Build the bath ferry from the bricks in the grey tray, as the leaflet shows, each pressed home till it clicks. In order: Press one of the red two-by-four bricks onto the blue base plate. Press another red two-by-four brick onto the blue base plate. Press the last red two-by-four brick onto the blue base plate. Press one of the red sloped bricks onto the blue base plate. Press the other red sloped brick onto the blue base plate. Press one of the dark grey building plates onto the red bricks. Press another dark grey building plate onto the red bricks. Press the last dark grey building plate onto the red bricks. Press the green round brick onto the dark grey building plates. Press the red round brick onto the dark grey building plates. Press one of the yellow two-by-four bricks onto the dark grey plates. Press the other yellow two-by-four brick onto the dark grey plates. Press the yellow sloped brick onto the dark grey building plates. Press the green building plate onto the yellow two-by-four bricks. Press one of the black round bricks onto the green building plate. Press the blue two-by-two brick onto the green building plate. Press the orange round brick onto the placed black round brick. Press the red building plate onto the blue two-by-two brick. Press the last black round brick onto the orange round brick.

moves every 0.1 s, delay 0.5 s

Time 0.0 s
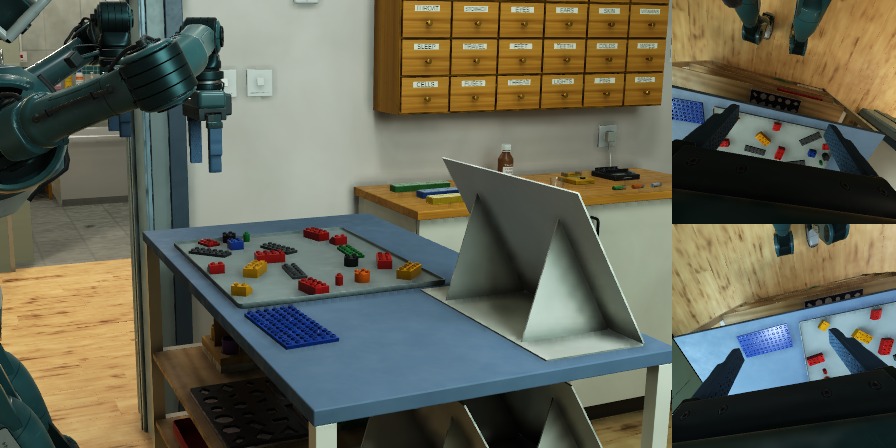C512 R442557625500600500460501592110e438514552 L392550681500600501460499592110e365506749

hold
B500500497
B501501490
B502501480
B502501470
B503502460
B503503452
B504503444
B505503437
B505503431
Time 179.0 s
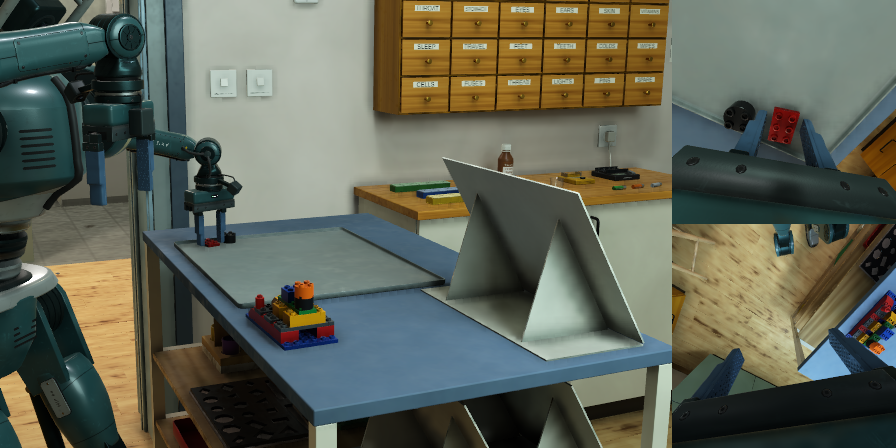C512 R423557554500600499532501595110e370514502 L423625762500600500422500437044e351551750

hold
hold
hold
hold
hold
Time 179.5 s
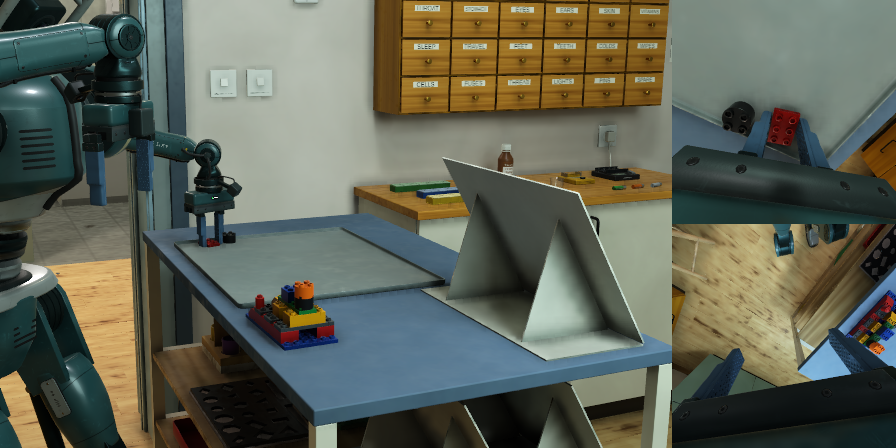C512 R423557554500600499532501595110e370514502 L423625762500600500422500437031e351551750

L500487500
L500473499
L501464497500501500500e498492500
L504460494e501493501
L508463490499501501500e504493503
L512470485499502501500e509494505
L516479481e513497506
L519487476500501500500
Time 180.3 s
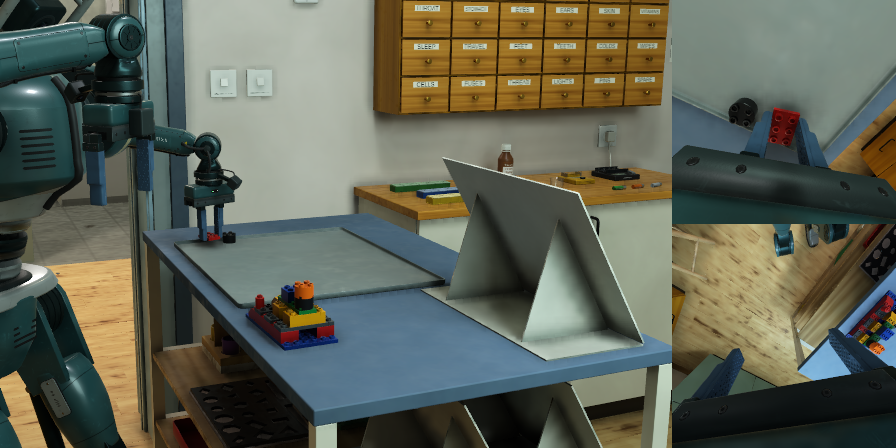C512 R423557554500600499532501595110e370514502 L423617762500600500422501438031e350548750

L525493468500502500500
L530498461500502500500e535500510
L533500454500502500500e541500510
L535500449500503499500e549497508
L534500446499503500500e552494506
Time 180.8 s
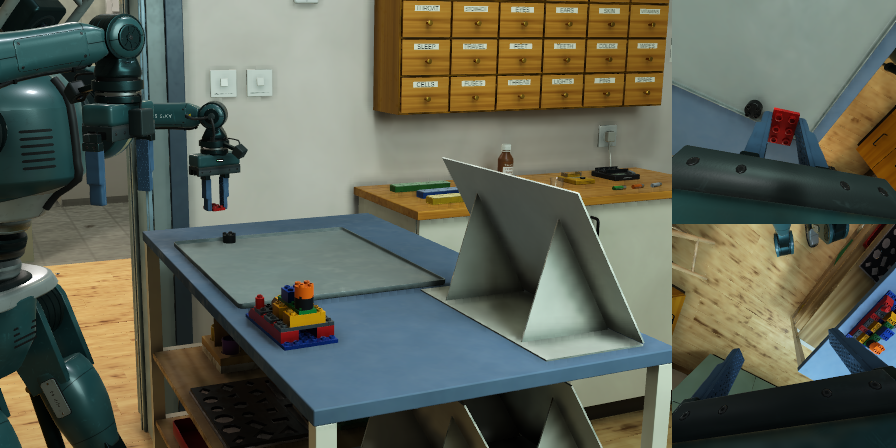C512 R423557554500600499532501595110e370514502 L429601754500600500420500440031e355546753

L532500445499503500500e557493501
L530500444500503500500e558492497
L528500442500503499500
L526500441499503499500
L524500439499503500500
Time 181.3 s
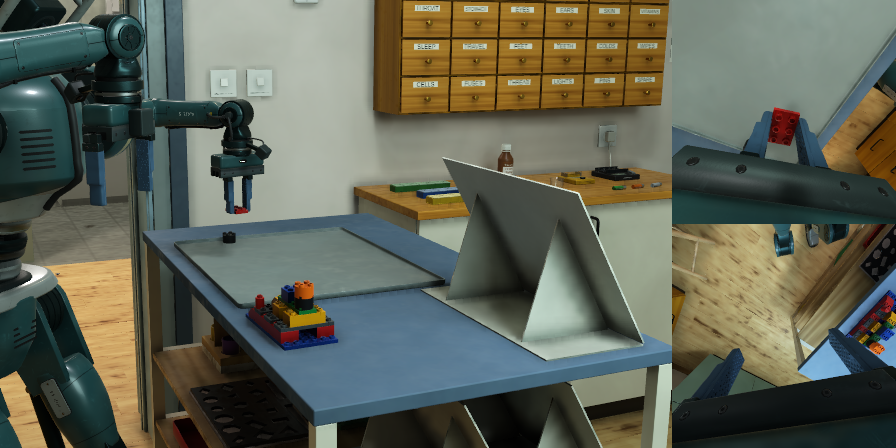C512 R423557554500600499532501595110e370514502 L448600727500600500417500444031e380544757

L521500439499503500500
L518500440499503499500
L516500438499503499500e552489462
L514499437500503500500
L513499437500503500500
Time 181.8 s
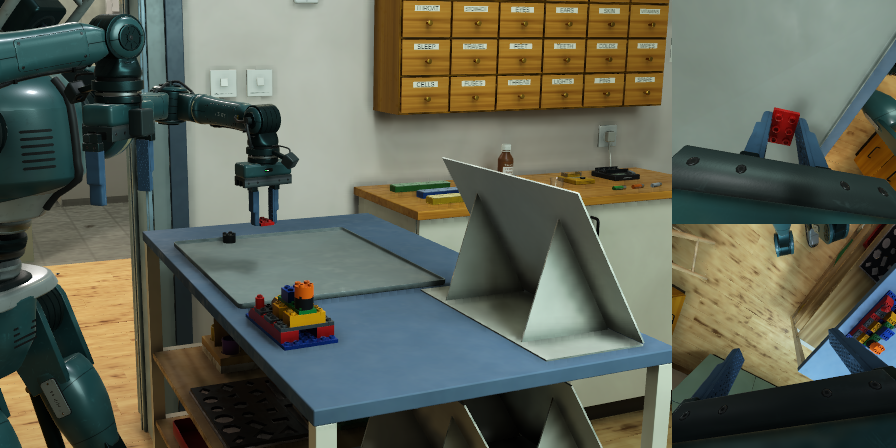C512 R423557554500600499532501595110e370514502 L461600699500600500415500448031e413539751

L510500436499503500500
L510499435499503500500
L510499434499503500500
L509500435499503499500
L509500437499502499500e519499440
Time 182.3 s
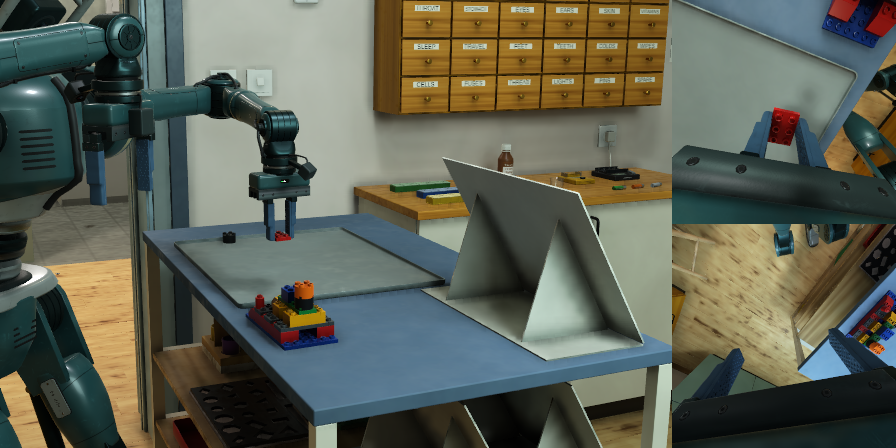C512 R423557554500600499532501595110e370514502 L472600662499600501412500453031e442534730

L509502441500502500500e513498442
L508504449499502500500e508504449
L506509466e504507465
L504513485499501499500
L502509496
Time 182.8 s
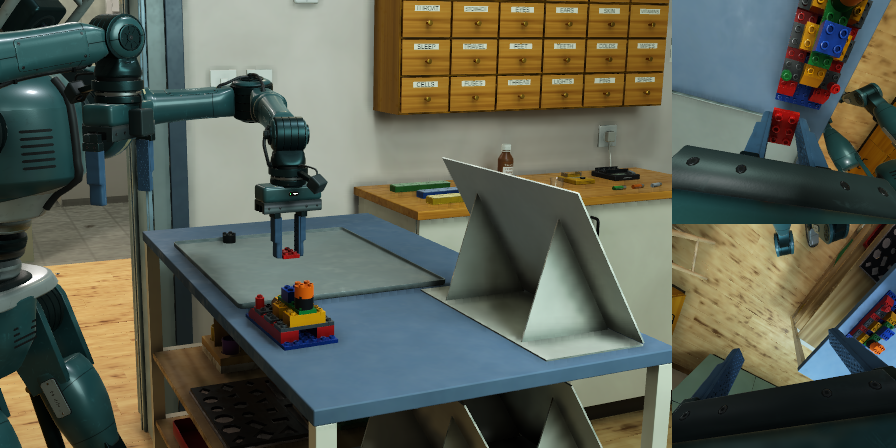C512 R423557554500600499532501595110e370514502 L477600631500600500410500457031e457534698

L501503500
hold
hold
L499503500
L498505500
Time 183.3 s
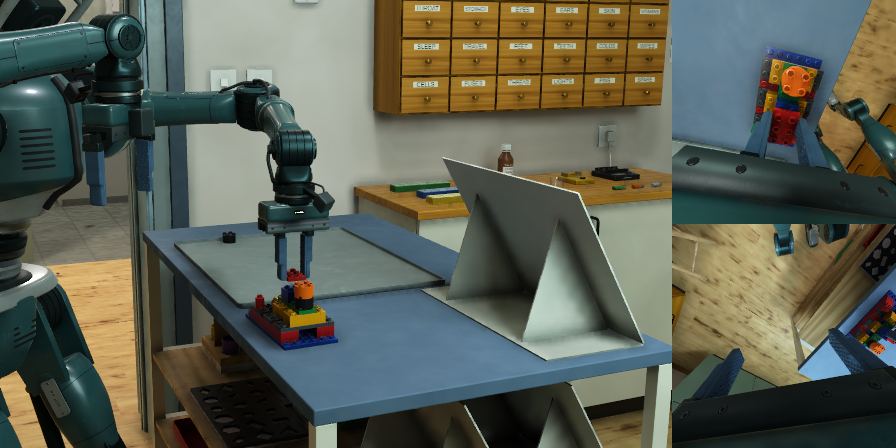C512 R423557554500600499532501595110e370514502 L480604611500600500408500460031e460536682

L498505500
L499504500
hold
hold
L500506500
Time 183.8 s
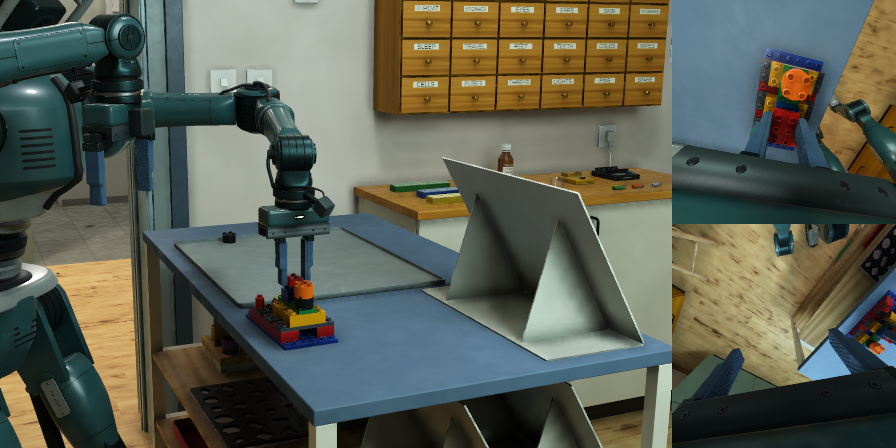C512 R423557554500600499532501595110e370514502 L480605611500600499408500460031e460537682

L500510500
L500512500
L500512500
L500513500
hold
hold
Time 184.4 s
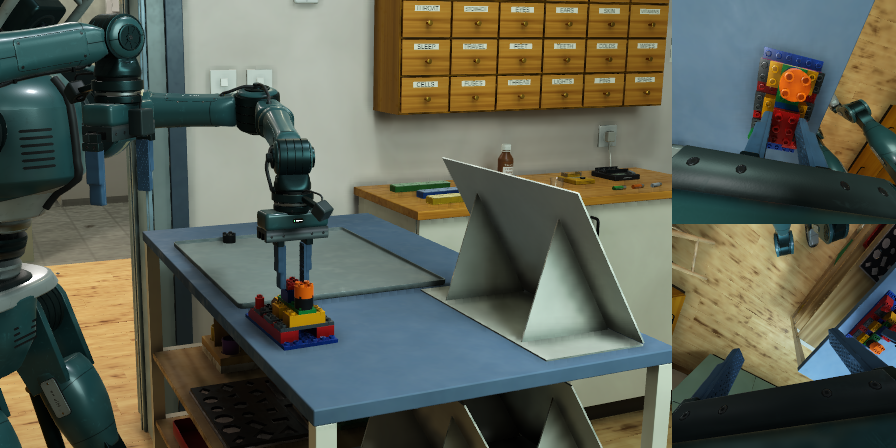C512 R423557554500600499532501595110e370514502 L479606611500600499409500460031e460537682

L500507500
L500501500501500501510
L500500500500500501507
hold
L500499500500500500500
hold
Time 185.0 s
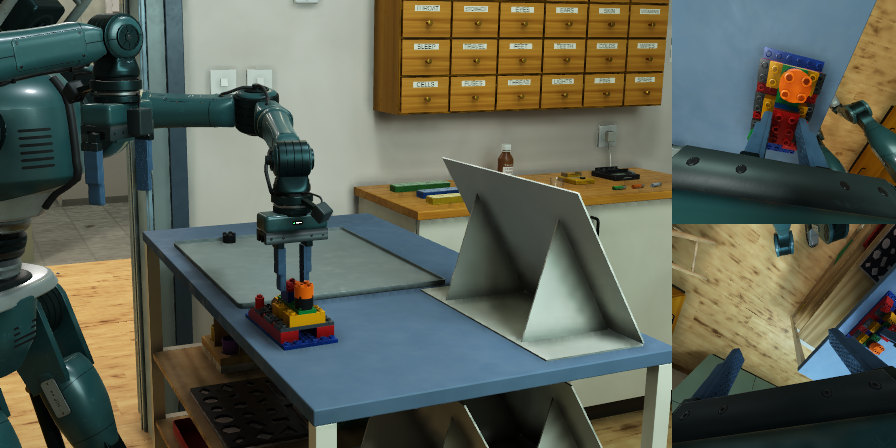C512 R423557554500600499532501595110e370514502 L479607611501600500409500460031e460538682

hold
hold
hold
L500489501
L499478503500500500506
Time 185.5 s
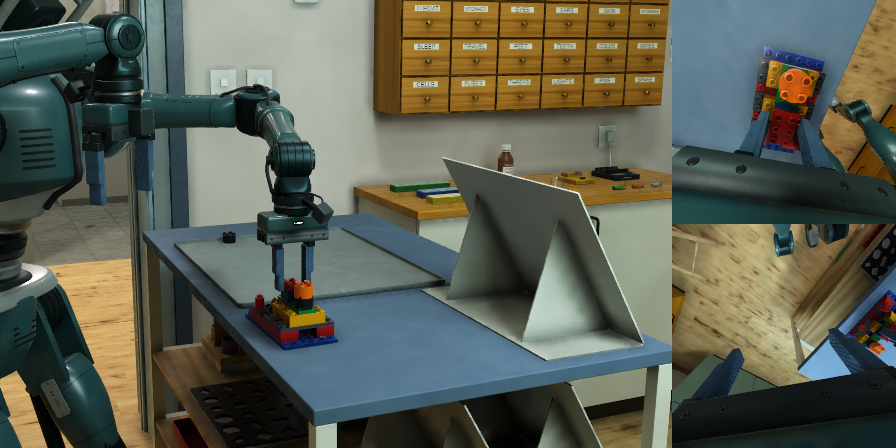C512 R423557554500600499532501595110e370514502 L479607611500600500409500460038e460538682

L498478514
L496485528500499500500
L493491545
L491495558500498500500
L489499563
L488502565501498500500
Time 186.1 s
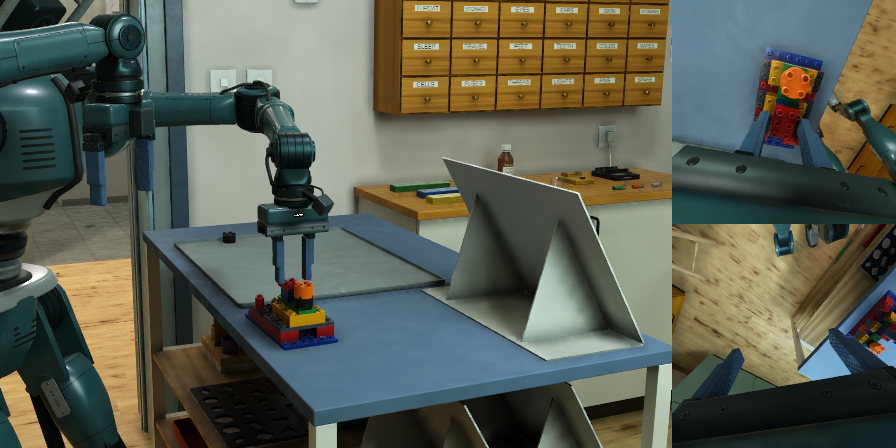C512 R423557554500600499532501595110e370514502 L479601612500600500408500460043e459534685

L488504565501497500500
L487505565e465503556
L486505566501497501500e460503552
L485505565501497501500
L484506564500497501500
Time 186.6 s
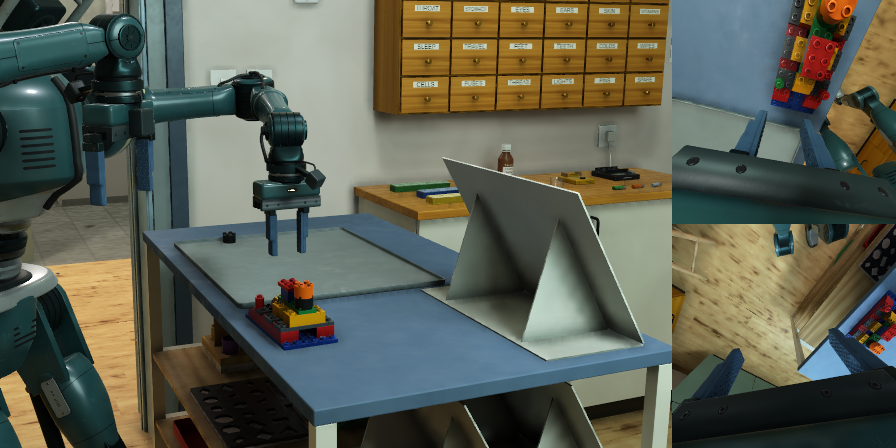C512 R423557554500600499532501595110e370514502 L474598640501600499410500457044e451533715

L484506565500497500500
L483507565501497500500
L483507564501498500500
L482507563501498501500e441511519
L481507564501497501500
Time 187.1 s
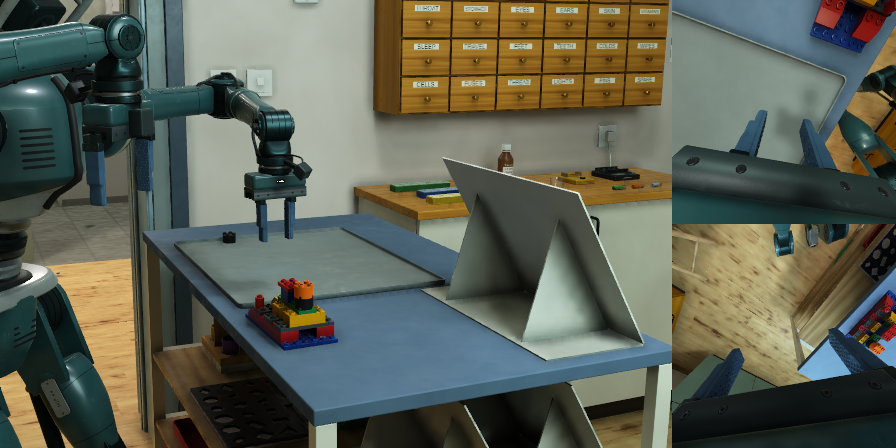C512 R423557554500600499532501595110e370514502 L466600675500600500412500452044e428536743

L480507562500497500500
L479508562500497500500
L478508562501497500500e453505500
L478509561501498500500e460505497
L477510561501498500500e464502496
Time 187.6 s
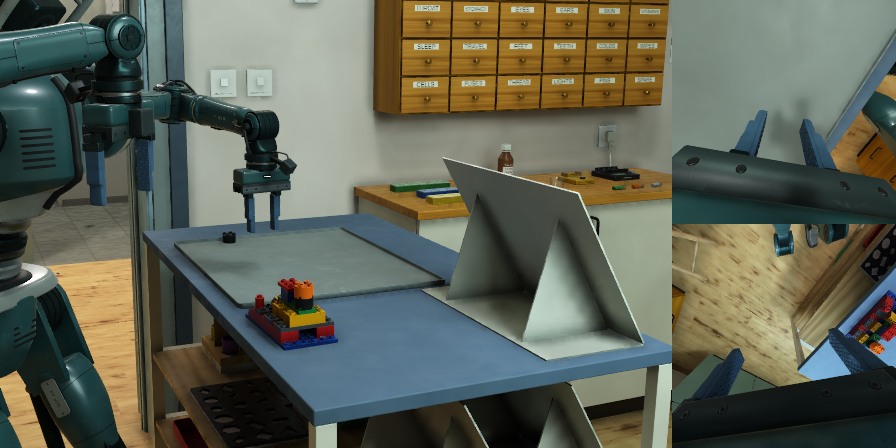C512 R423557554500600499532501595110e370514502 L456603710500600500414500448044e395542757

L476511560501498500500e469502495
L476514557500498500500
L479516551500498500500
L484515537
L490511523501499500500
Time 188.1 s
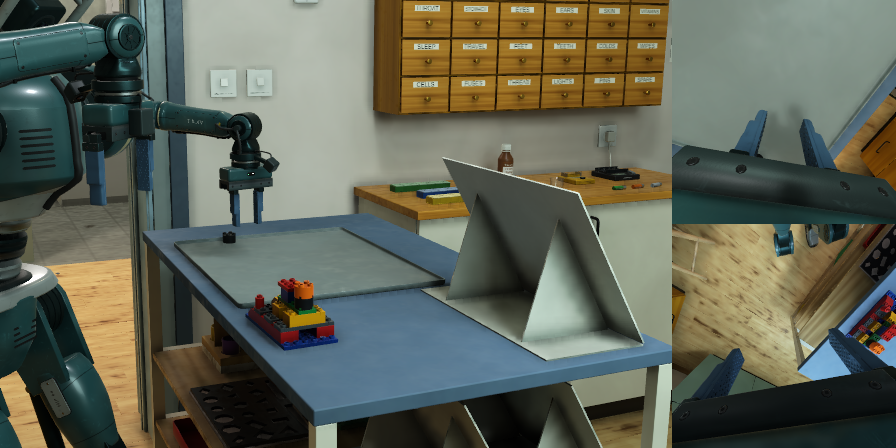C512 R423557554500600499532501595110e370514502 L444608743500600499417500444044e369544756

L495506511
Le500503500
hold
hold
hold
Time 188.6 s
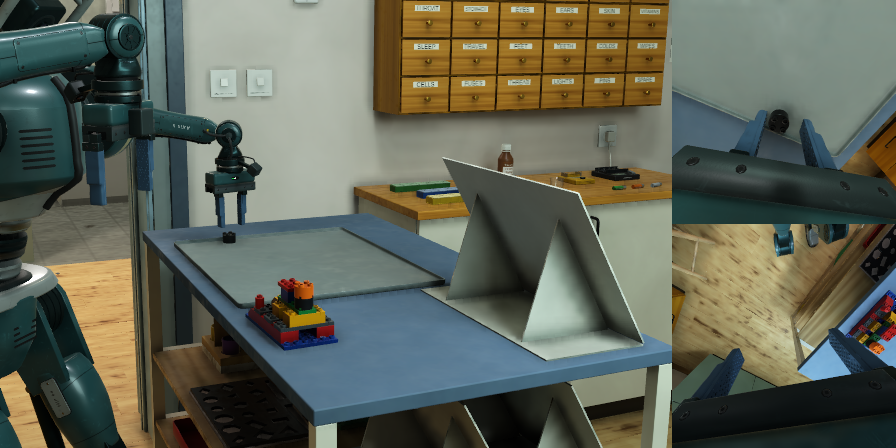C512 R423557554500600499532501595110e370514502 L433615769500600499419500441044e362544755

hold
L500508500
L500515501
L500516501
L500512500
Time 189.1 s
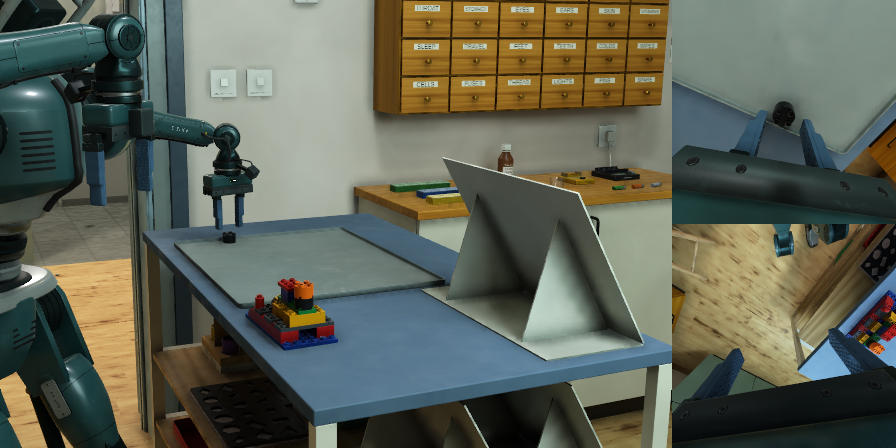C512 R423557554500600499532501595110e370515502 L432616771500600500419500441044e361545755

L500507500
hold
hold
L500500500500500500478
hold
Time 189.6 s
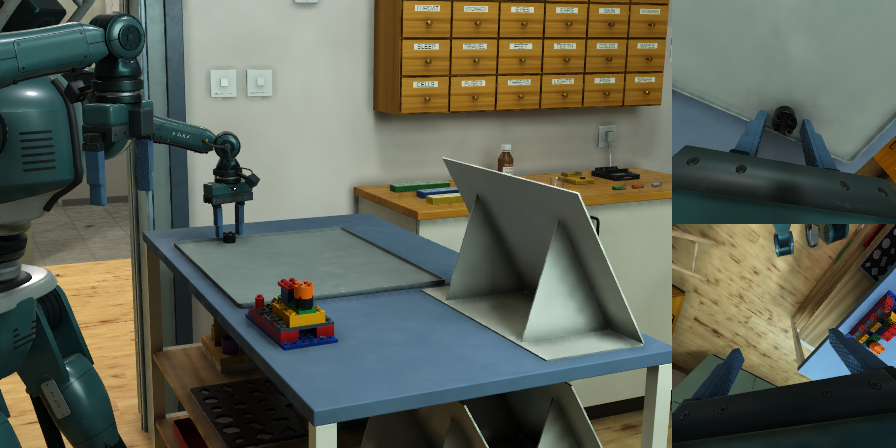C512 R423557554500600499532501595110e370515502 L432622771500600500419500441044e363546755

hold
hold
hold
hold
L501491497e498502499
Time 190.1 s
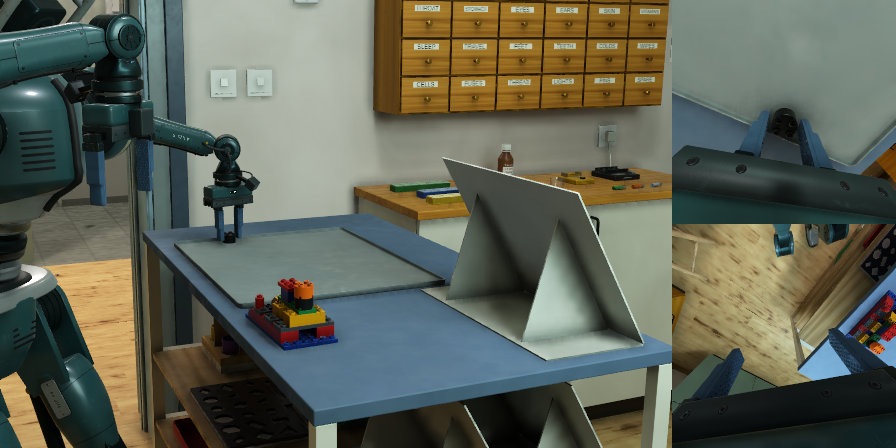C512 R423557554500600499532501595110e370515502 L432623771500600500419500441031e363546755

L503483492
L509482479
L515484466500501500500
L521485453500502501500e516497504
L523486446500502501500e522501504
L523487443500502500500e528501504
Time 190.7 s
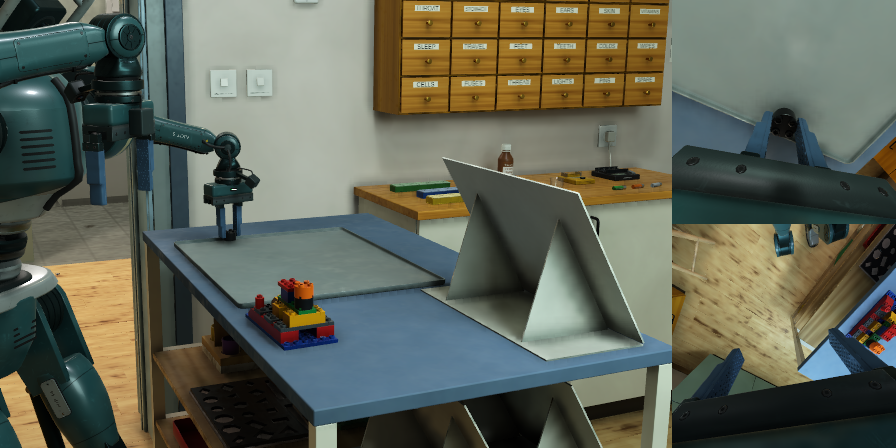C512 R423557554500600499532501595110e370514502 L433619769500600500419500441030e362546755

L523488442499502500500e533499504
L522489441499502500500
L522490440499502500500
L521491440499503500500
L521491439
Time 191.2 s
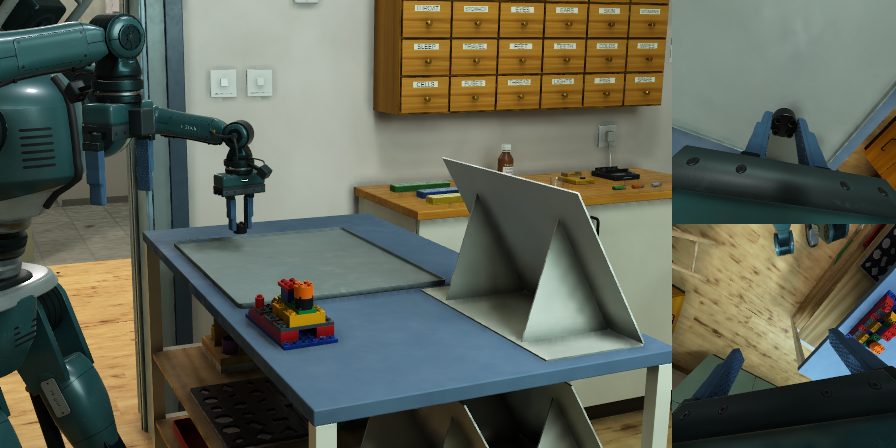C512 R423557554500600499532501595110e370514502 L444611744500600501418500443030e371544757

L520491439500502500500
L519491439500503499500
L518491439499503499500
L517491438499503500500
L517492438e555489465
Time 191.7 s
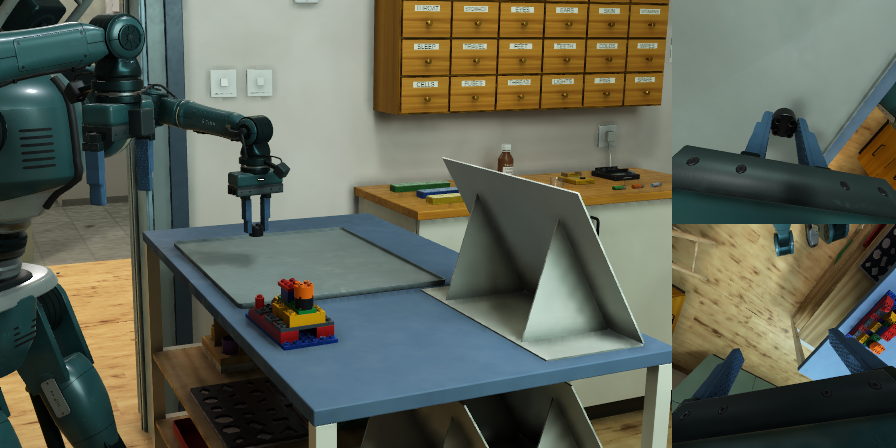C512 R423557554500600499532501595110e370514502 L456606712500600500415500447030e396541756

L517492439499502500500e551487460
L517492439499503500500
L515492438500503500500
L514493437500503500500
L514493437
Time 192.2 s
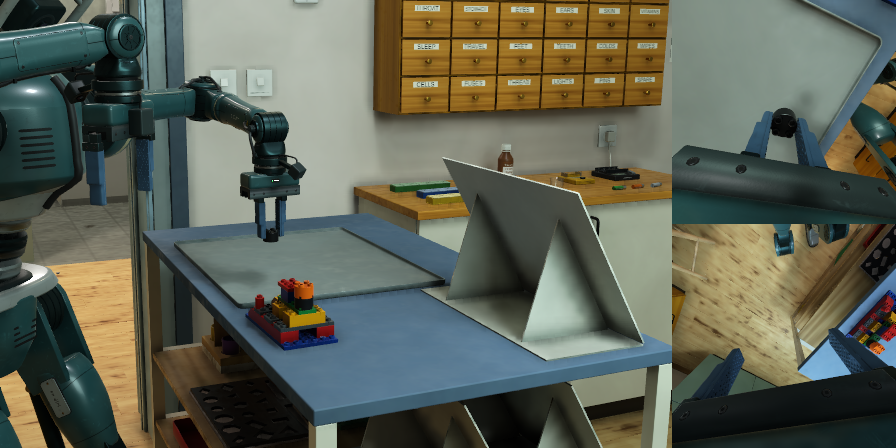C512 R423557554500600499532501595110e370514502 L466601679500600501413500451030e428536742

L514494438499502499500
L513495439499503499500e521495443
L512496438
L512497439499502500500
L512500442499502500500
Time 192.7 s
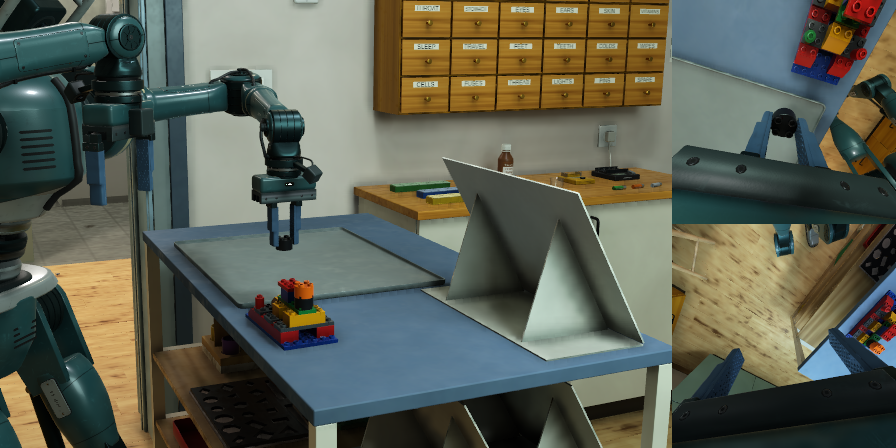C512 R423557554500600499532501595110e370514502 L475597645499600501411500455030e451531715

L510503448
L508506461500501499500
L506507476
L503504490
L501501498499500500500
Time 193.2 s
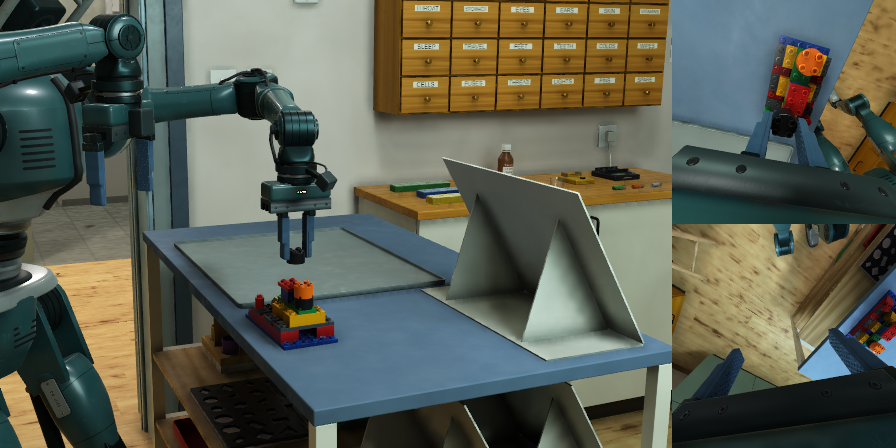C512 R423557554500600499532501595110e370514502 L482595612499600500409499459030e459531682

hold
hold
L502502501
L503504501
L502505501
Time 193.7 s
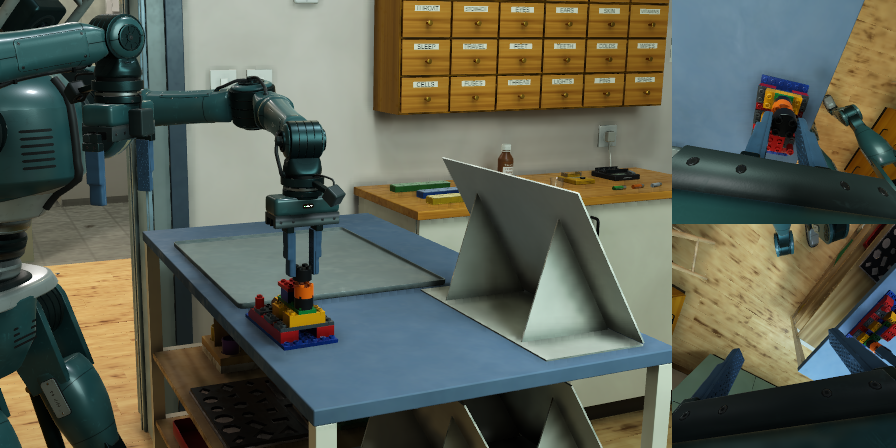C512 R423557554500600499532501595110e370514502 L484598600500600500409500459030e459533669

L501504500
hold
hold
L500505500
L500509500
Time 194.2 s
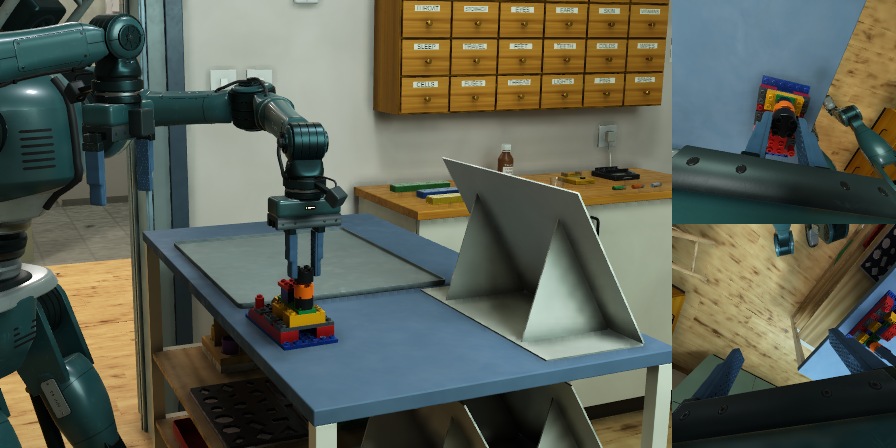C512 R423557554500600499532501595110e370514502 L485599600500600500409500459030e459534669

L500512500
L500512500
L500513500
hold
hold
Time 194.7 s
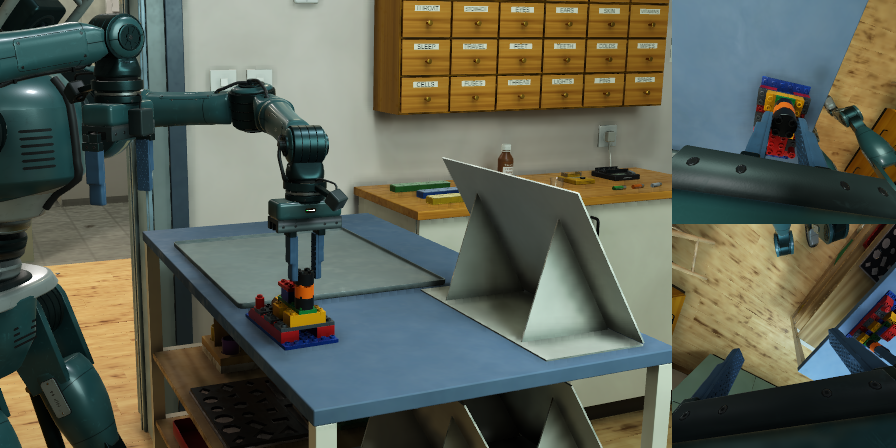C512 R423557554500600499532501595110e370514502 L485600600500600500409500459030e459535669

L500506500
L500501501500500501510
L500500500500500501508
L500500500
hold
L500497500
L500486500
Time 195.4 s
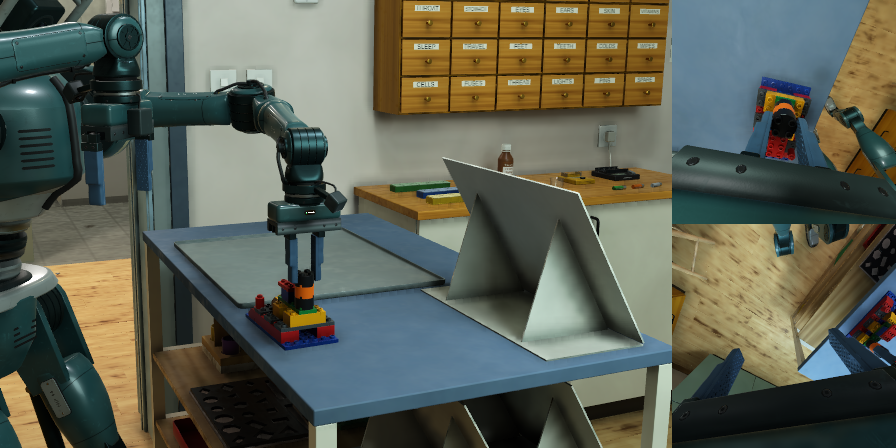C512 R423557554500600499532501595110e370514502 L485600600500600500409500459030e459535670

L500474501
L497466503
L493464506500500500540
L484471513500500500540
L474478520501500500540
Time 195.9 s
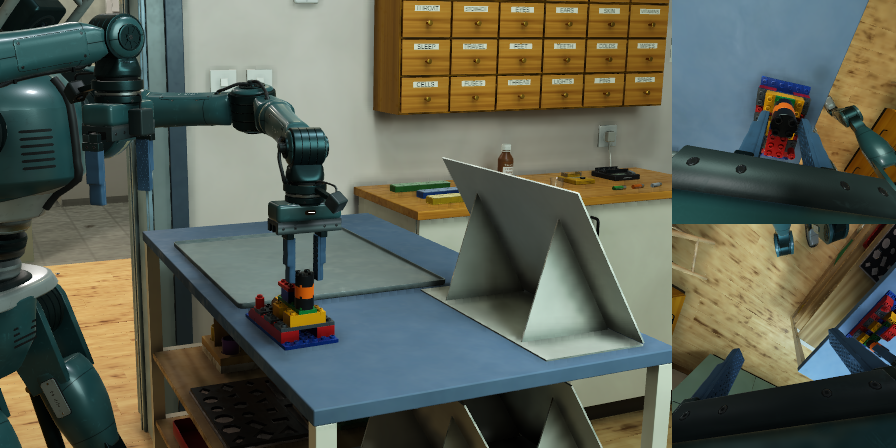C512 R423557554500600499532501595110e370514502 L485599600499600500409499459038e459534670

L464485529501500500540e498485536
L455488536500500500540e496487543
L452490539500500500540e494491543
L454491537501500500534e492491538
L464493529501500501500
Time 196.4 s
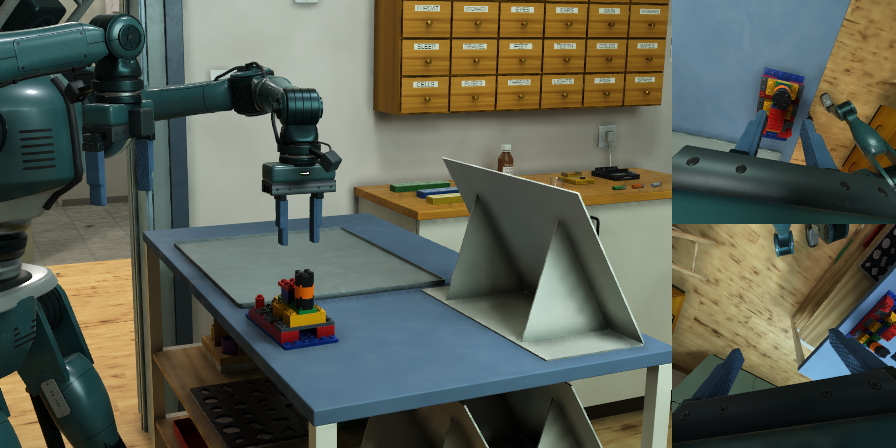C512 R423557554500600499532501595110e370514502 L480583604500600500409500459053e459525678

L476495519
L488498509
L496500503
hold
L500500500
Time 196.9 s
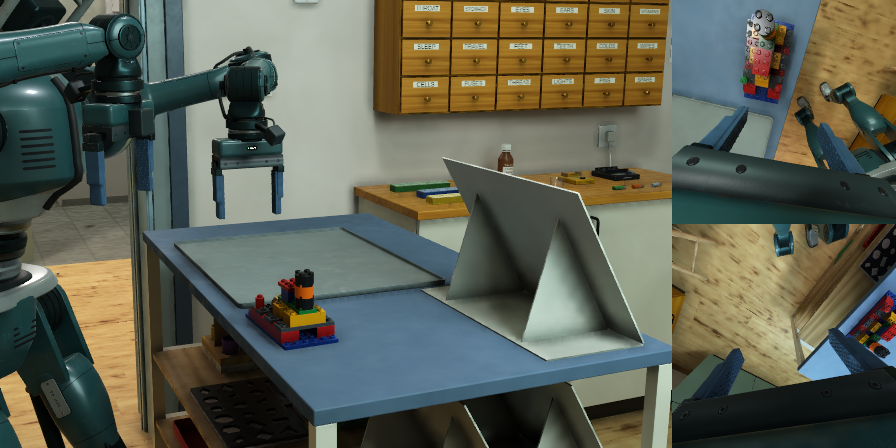C512 R423557554500600499532501595110e370514502 L456576623501600500409501459098e455519699

hold
hold
hold
hold
hold
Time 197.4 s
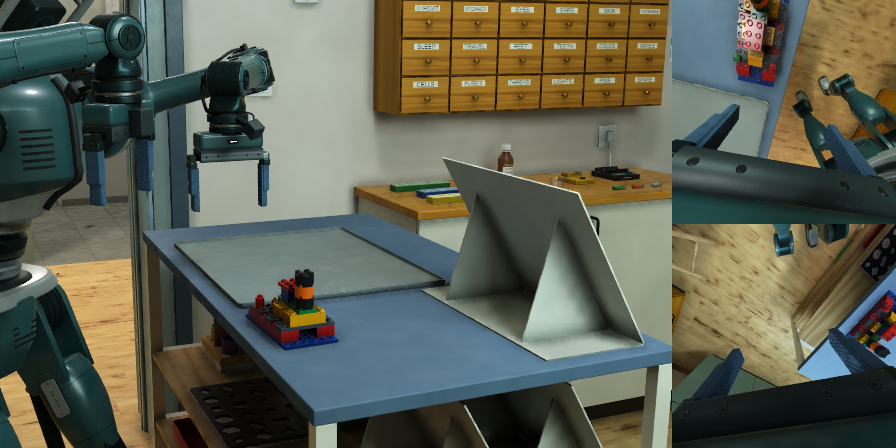C512 R423557554500600499532501595110e370514502 L451576626500600500409500459110e454519701

hold
hold
hold
hold
hold
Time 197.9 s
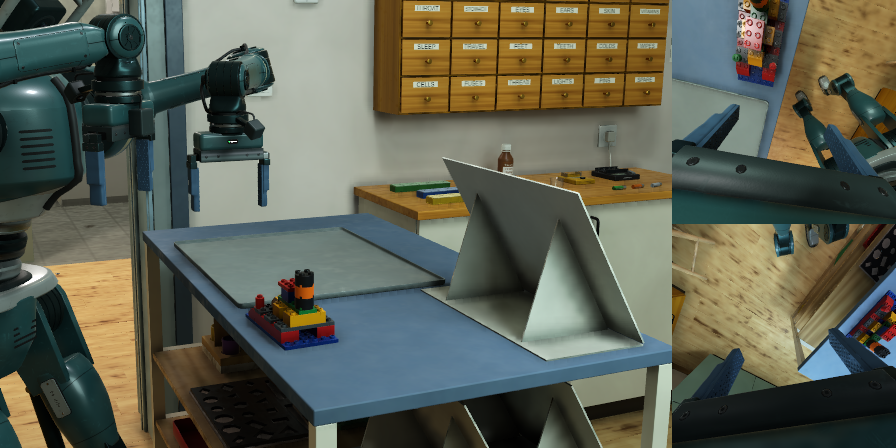C512 R423557554500600499532501595110e370514502 L451576626500600500409500459110e454519701

done
